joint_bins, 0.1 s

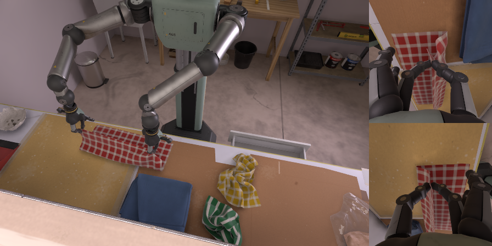R joints 73 58 -85 74 -73 -8 -73, 573 -466 977, 9 -1 -100, -99 5 -9, 0, tips 0 -8 145, 23 77 145, 0 7 148, -23 84 143. L joints 92 -9 -124 56 -61 18 -32, 599 -43 977, 2 0 -100, 98 -20 2, 0, tips 0 11 143, 23 -78 145, 0 -1 146, -23 -78 145. Torso joints 895. Base. Camera 1156 227 1979, -59 -13 -79, -22 98 1

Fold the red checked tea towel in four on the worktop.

124 131 128 134 131 126 132 0 128 128 128 128 128 128 128 128 128 128 128 128 127 131 129 136 129 122 131 0 128 128 128 128 128 128 128 128 128 128 128 128 128 128 128 128
